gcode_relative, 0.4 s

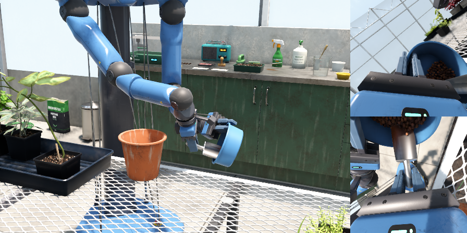R 563 109 68, -32 37 -87, 78 -42 -47, 22. L 595 241 139, 93 25 26, 36 -51 -78, 15. Camera 1764 -465 553, -89 37 -27, 38 92 1

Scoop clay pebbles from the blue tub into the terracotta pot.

T1 G91 G1 X20.3 Y-8.5 Z6.7 A-1.1 B-2.7 C0.7 S0.0
T2 G91 G1 X0.0 Y-0.1 Z0.0 A0.0 B0.0 C0.0 S1.0
